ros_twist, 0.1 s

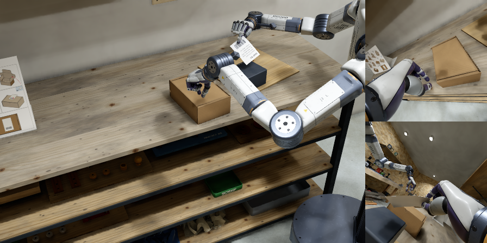R 578 -246 183, 18 85 -50, 10 49 86, 0, tips 15 44 123, 17 54 125, 6 46 62, -10 43 55, -22 42 51. L 638 162 168, 3 -11 -99, -88 47 -8, 0, tips 15 -37 124, 16 -57 125, 6 -43 74, -10 -40 66, -21 -39 60. Base. Camera 252 1529 1121, 26 -75 -61, -95 -30 -3

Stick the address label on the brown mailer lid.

right_twist: {linear: {x: 0.000, y: 0.000, z: 0.000}, angular: {x: 0.00, y: 0.00, z: 0.00}}
right_gripper: {position: 0.000}
right_thumb: {thumb_x: 0.000, thumb_y: 0.000, thumb_z: 0.000}
right_index: {index_x: 0.000, index_y: 0.000, index_z: 0.000}
right_middle: {middle_x: 0.000, middle_y: 0.000, middle_z: 0.000}
right_ring: {ring_x: 0.000, ring_y: 0.000, ring_z: 0.000}
right_little: {little_x: 0.000, little_y: 0.000, little_z: 0.000}
left_twist: {linear: {x: 0.000, y: 0.000, z: 0.000}, angular: {x: 0.00, y: 0.00, z: 0.00}}
left_gripper: {position: 0.000}
left_thumb: {thumb_x: 0.000, thumb_y: 0.000, thumb_z: 0.000}
left_index: {index_x: 0.000, index_y: 0.000, index_z: 0.000}
left_middle: {middle_x: 0.000, middle_y: 0.000, middle_z: 0.000}
left_ring: {ring_x: 0.000, ring_y: 0.000, ring_z: 0.000}
left_little: {little_x: 0.000, little_y: 0.000, little_z: 0.000}
cmd_vel: {linear: {x: 0.000, y: 0.000}, angular: {z: 0.00}}
